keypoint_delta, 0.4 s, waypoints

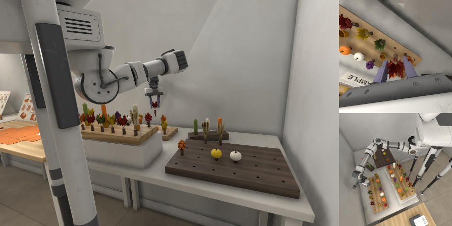R -107 210 1100, 0 100 -1, 93 1 37, 39. Base. Camera 382, -1 23 97, 100 5 0

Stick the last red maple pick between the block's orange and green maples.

R499552499505499504493499500 B499500500
